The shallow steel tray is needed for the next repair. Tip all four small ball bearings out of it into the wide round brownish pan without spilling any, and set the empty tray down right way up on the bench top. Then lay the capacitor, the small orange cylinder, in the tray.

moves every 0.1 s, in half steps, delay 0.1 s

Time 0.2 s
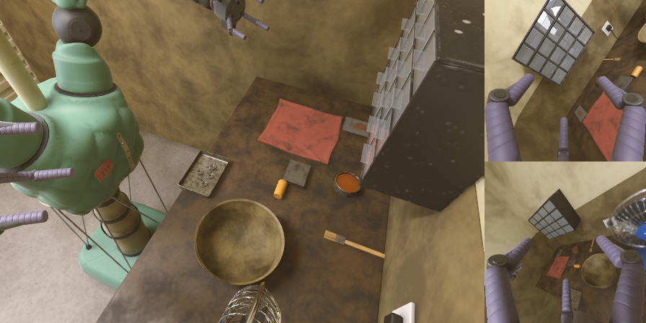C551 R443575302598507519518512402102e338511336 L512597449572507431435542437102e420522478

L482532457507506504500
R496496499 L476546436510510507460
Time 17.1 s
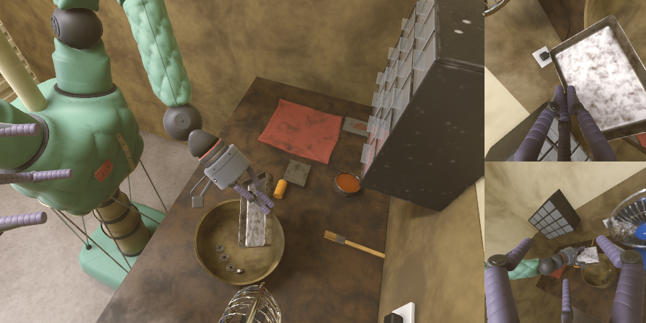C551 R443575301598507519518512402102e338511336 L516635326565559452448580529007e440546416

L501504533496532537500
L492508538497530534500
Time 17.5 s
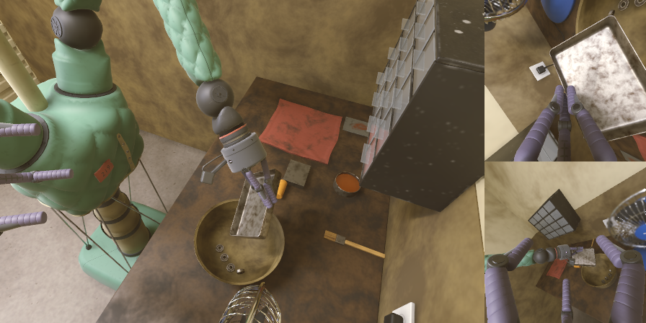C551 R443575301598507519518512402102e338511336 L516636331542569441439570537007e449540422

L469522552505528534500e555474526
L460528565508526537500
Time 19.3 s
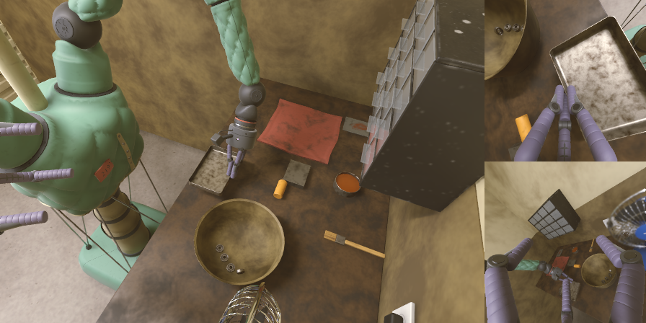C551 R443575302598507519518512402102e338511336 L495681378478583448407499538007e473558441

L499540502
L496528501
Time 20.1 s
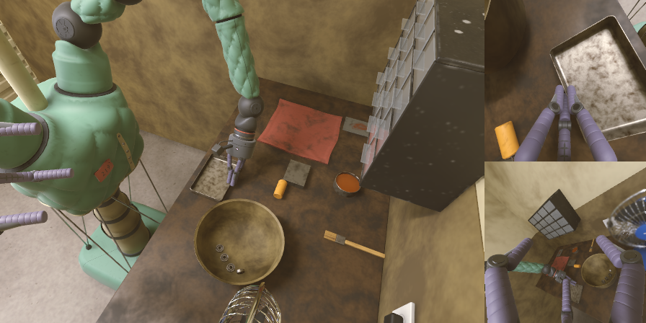C551 R443575302598507519518512402102e338511336 L495689378478583448407499538007e475564441

L498498501
hold
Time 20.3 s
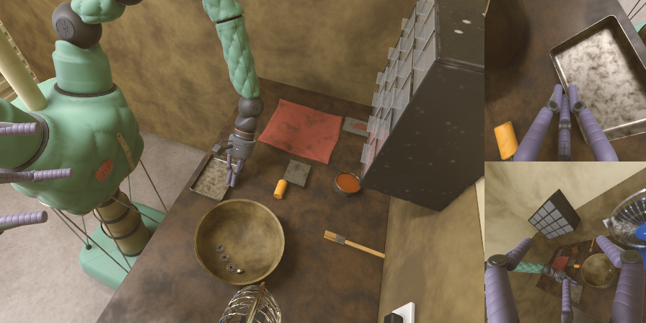C551 R443575302598507519518512402102e338511336 L495689378478583448407499538017e475564441

L500484500
L500468500
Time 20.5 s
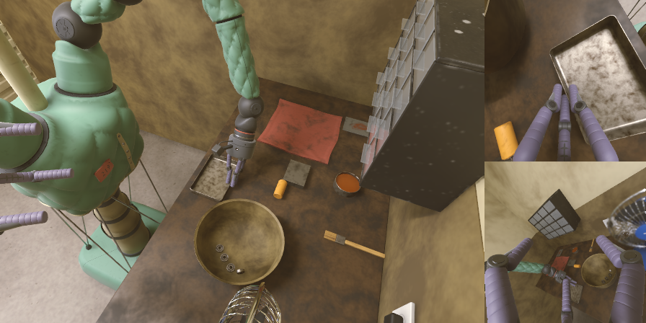C551 R443575301598507519518512402102e338511336 L495689378478583448407499538014e475564441

L502450499501496498500
L502438499501490498500
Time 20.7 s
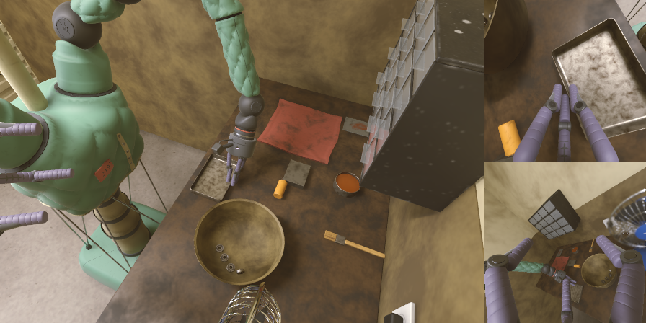C551 R443575302598507519518512402102e338511336 L496686378479583448407500537014e474561441

L508438500503478495500
L513446501505468495500
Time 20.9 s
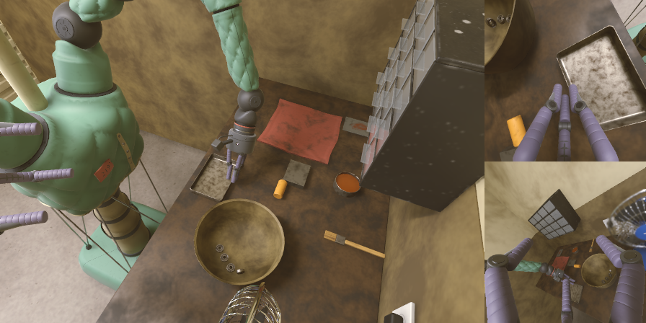C551 R443575302598507519518512402102e338511336 L496680378482584448406500533014e471556442

L519456501508460492500
L523464502507456490500
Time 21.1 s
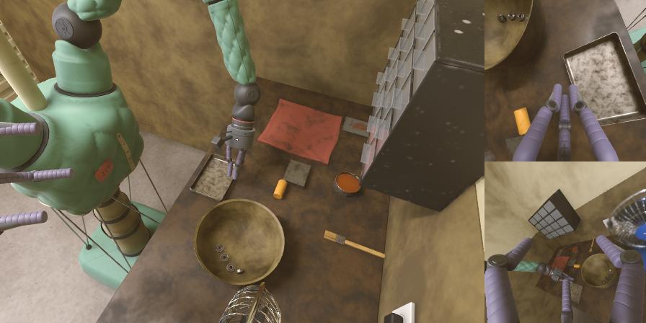C551 R443575302598507519518512402102e338511336 L498677378490585448403502523014e469552443

L527468501507454490500
L528470503507454490500
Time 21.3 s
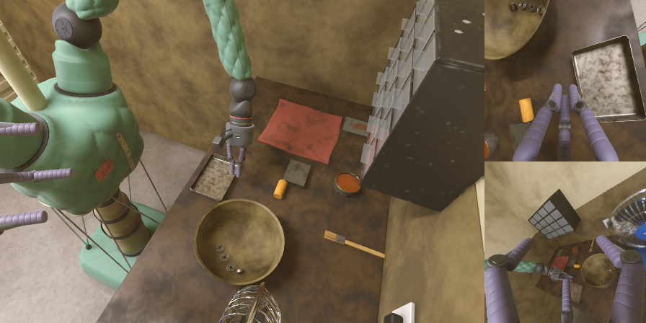C551 R443575302598507519518512402102e338511336 L500674378499586449401504510014e467548443

L530472502507454490500
L532474502507454490500
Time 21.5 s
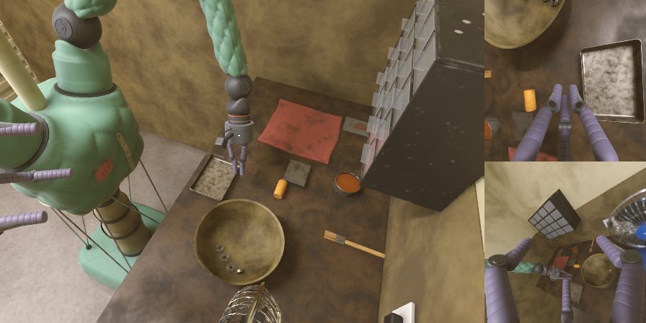C551 R443575302598507519518512402102e338511336 L503672378508587452400507497014e465546442

L532476502507454490500
L534476503507454490500
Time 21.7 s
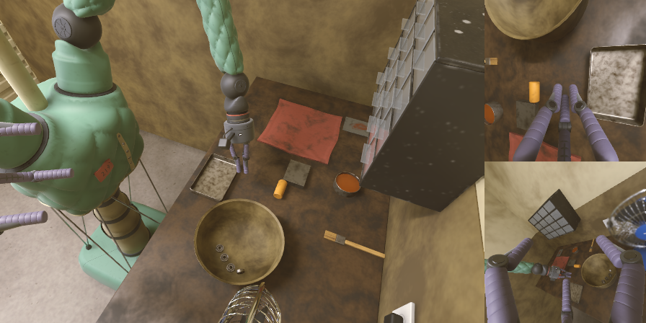C551 R443575302598507519518512402102e338511336 L505671378516588455402510484014e463544441

L536478502507454490500
L536480502507454490500
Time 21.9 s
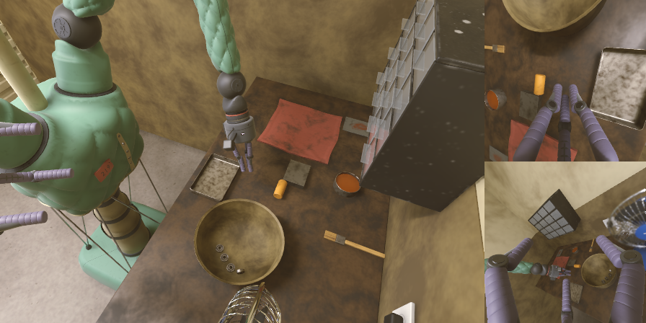C551 R443575301598507519518512402102e338511336 L508669378524588459405513472014e463542440

L536482502509454489500
L537484504510454491500
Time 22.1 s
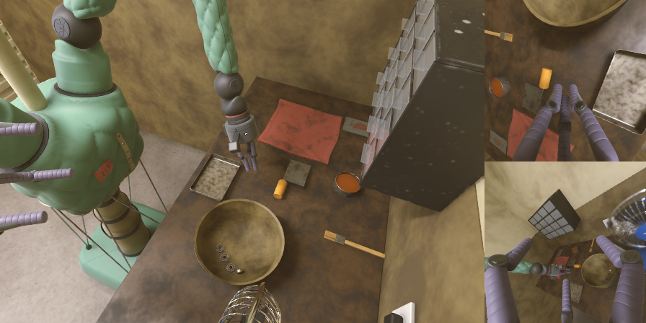C551 R443575301598507519518512402102e338511336 L512668378532588465410517460014e463540437

L535486505508456492500
L533490505506460492500
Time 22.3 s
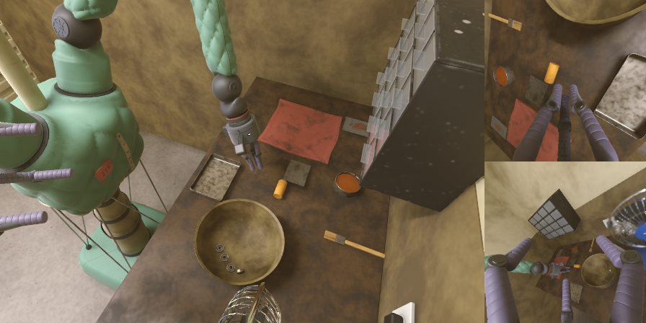C551 R443575301598507519518512402102e338511336 L515667378538588472416520450014e463540435

L528494505506468492500
L521496502505476495500
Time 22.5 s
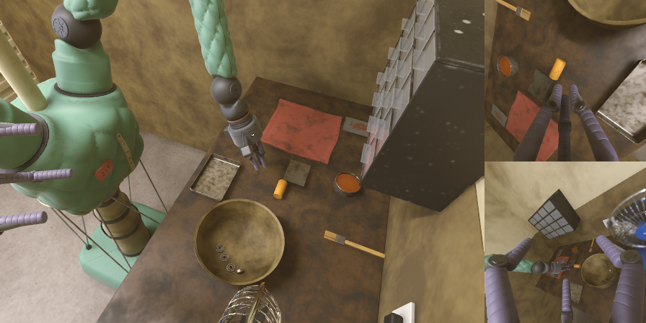C551 R443575301598507519518512402102e338511336 L517666379542588477422522442014e463540433

L515496502503484495500
hold
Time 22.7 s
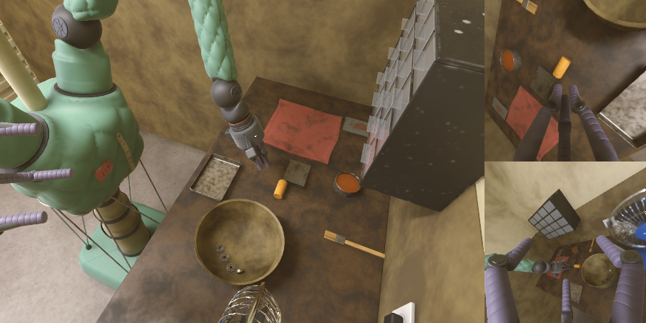C551 R443575301598507519518512402102e338511336 L519666379544588481426524438014e463541431

hold
hold
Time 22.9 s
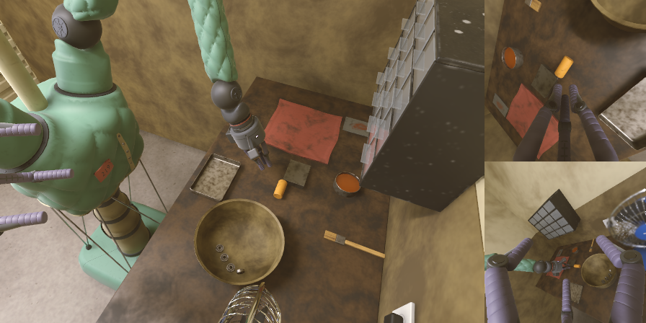C551 R443575301598507519518512402102e338511336 L519666379545587482427525437014e463541431

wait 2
L498498501
hold
L498498499
hold
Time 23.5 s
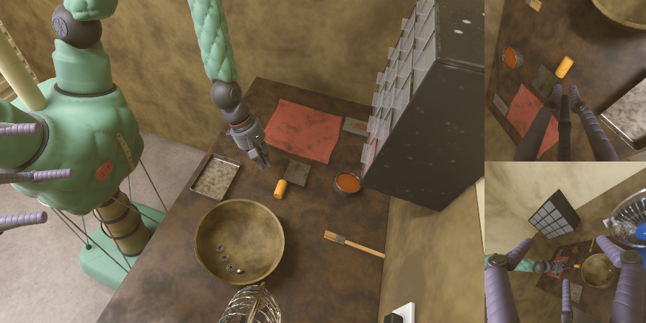C551 R443575301598507519518512402102e338511336 L519666379545587481427525437014e463541431

hold
hold
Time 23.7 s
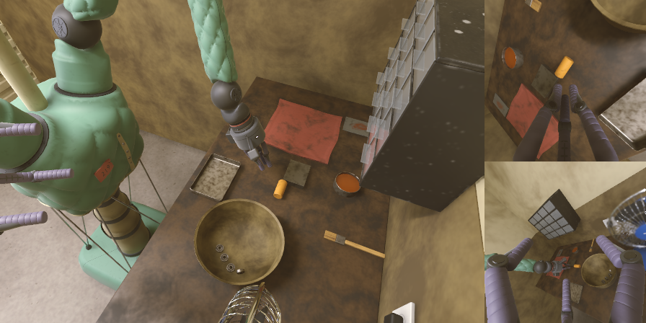C551 R443575301598507519518512402102e338511336 L519666378545587481427525437014e463541431

L504508499500500500540
L510520497500500500540
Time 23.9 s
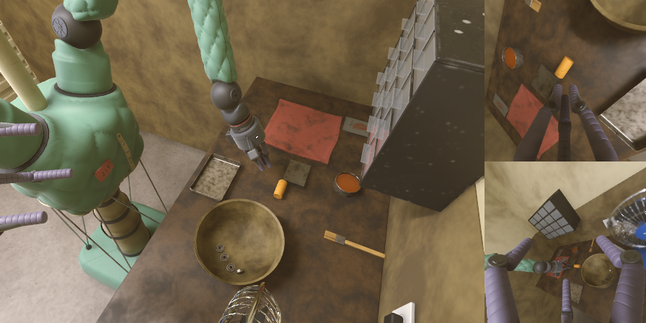C551 R443575301598507519518512402102e338511336 L519666378545587481427525437014e463541431

L517538495500500500540
L523550494500500500540
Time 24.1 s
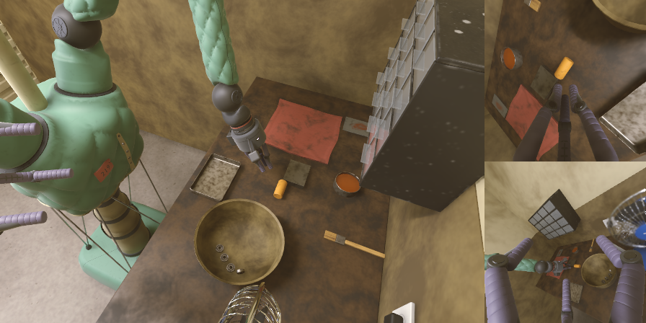C551 R443575301598507519518512402102e338511336 L521669378545587482427525437014e465543430

L526558491500500500540
L528562490498500501540
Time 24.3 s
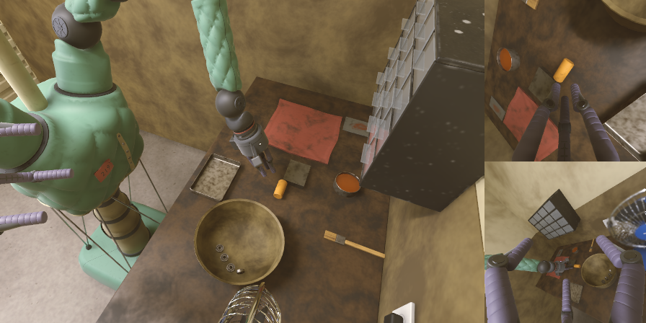C551 R443575301598507519518512402102e338511336 L523674377545587482427525437036e468548428

L528560488498500501526
L528558490
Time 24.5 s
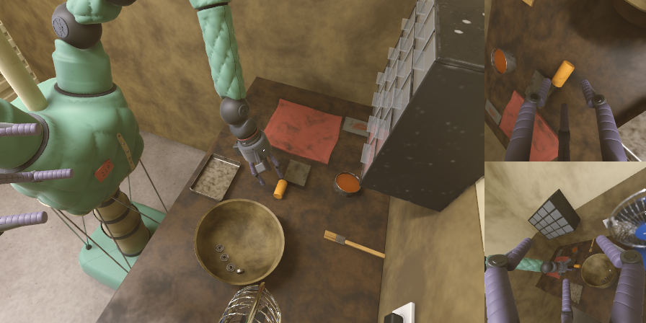C551 R443575301598507519518512402102e338511336 L525679376545588481427524437054e470553427

L525548491
L519538495
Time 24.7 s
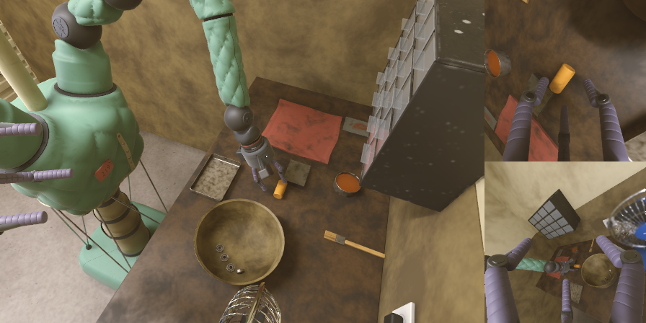C551 R443575301598507519518512402102e338511336 L528684375544588481426524437062e472557425

L515528494
L510520497
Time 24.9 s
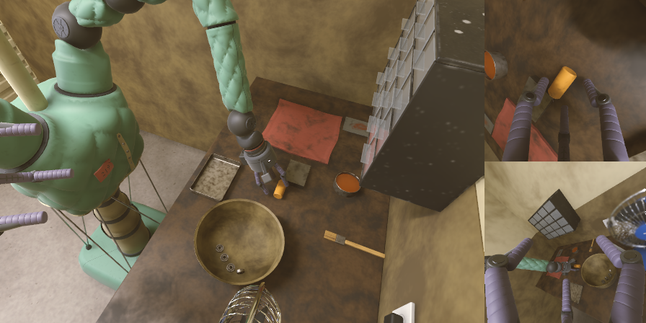C551 R443575301598507519518512402102e338511336 L529687374545588481427524436062e474560425

hold
hold
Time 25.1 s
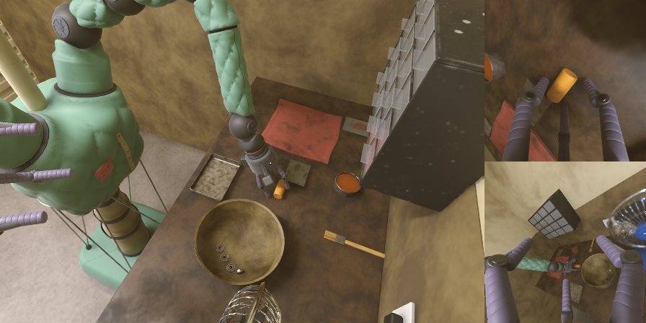C551 R443575301598507519518512402102e338511336 L530689374545588481426524437062e474562424

L500498500
hold
hold
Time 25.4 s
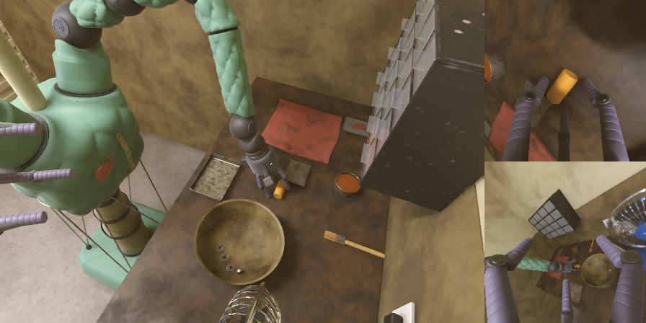C551 R443575301598507519518512402102e338511336 L530689374545587481427524436062e474562424

hold
L499496502500500500460
L499496502500500500460
L499496502500500500460
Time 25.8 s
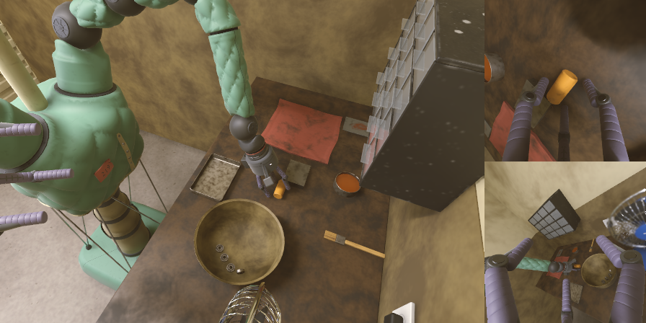C551 R443575301598507519518512402102e338511336 L530689374545587481427524437062e474562424

L498498501499500498460
L496498501499500498460
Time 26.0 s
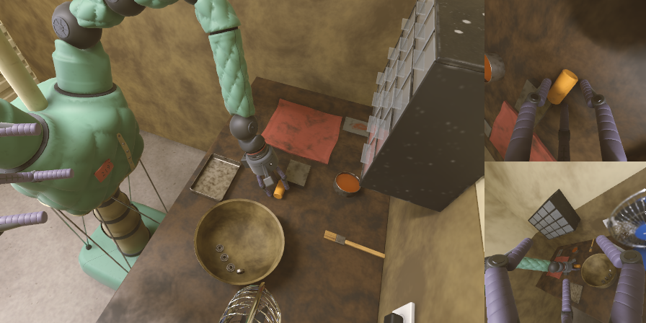C551 R443575301598507519518512402102e338511336 L530688374545587481427524437041e474562424

L496498501500500500490
L499488502500500500490
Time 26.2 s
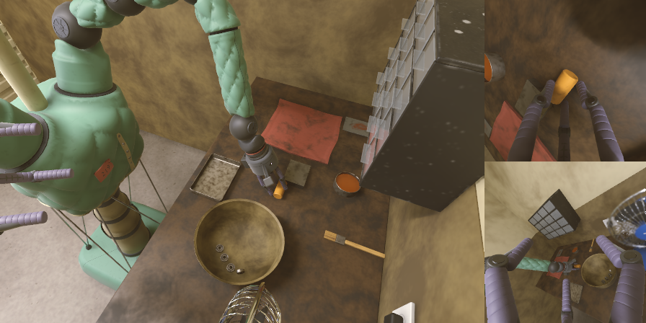C551 R443575301598507519518512402102e338511336 L530689374545587481427524436040e474562424

L499474502500500500490
L499450502
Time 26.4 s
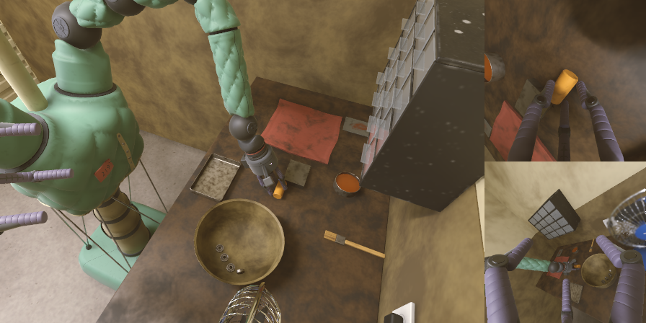C551 R443575301598507519518512402102e338511336 L530688374545587481427524437040e474561424

L499432502
L498426501
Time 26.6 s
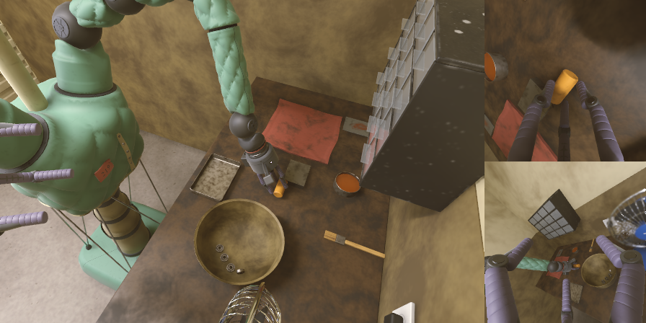C551 R443575301598507519518512402102e338511336 L530684374545587481427524436040e472557425

L498432501
L496450501
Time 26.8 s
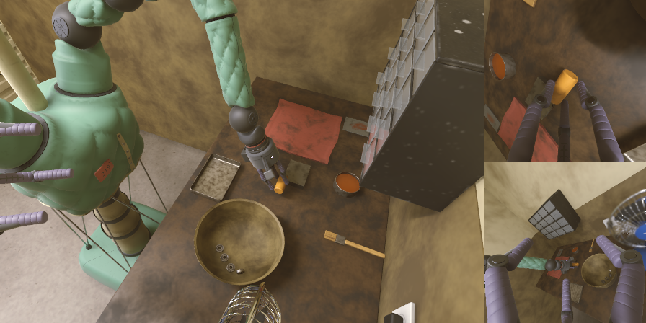C551 R443575301598507519518512402102e338511336 L530678374545587481427524436040e471553426

hold
hold
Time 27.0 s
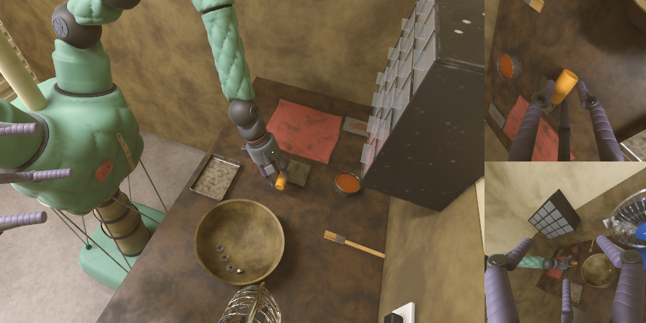C551 R443575301598507519518512402102e338511336 L530674374545587481427524436040e469551426

hold
hold
